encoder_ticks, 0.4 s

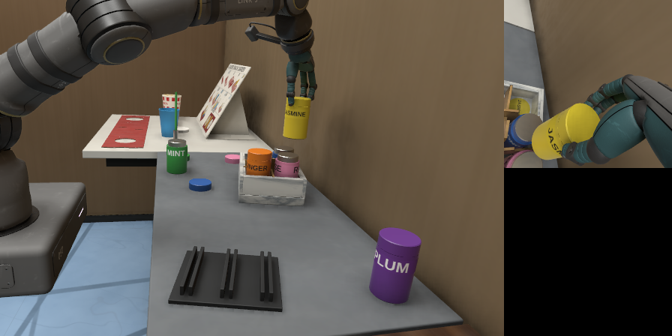R joints 26 54 77 55 -44 65 -14, 617 136 216, 0 0 -100, 75 66 0, 44, tips 12 11 105, 18 68 105, 3 68 105. Torso joints 475. Base. Camera 333 -606 293, 24 93 -29, 97 -23 7
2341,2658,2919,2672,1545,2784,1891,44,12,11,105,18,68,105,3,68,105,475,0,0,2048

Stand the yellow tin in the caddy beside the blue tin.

2180,2690,2877,2604,1478,2768,1976,30,14,31,101,17,56,104,3,61,104,475,0,0,2048
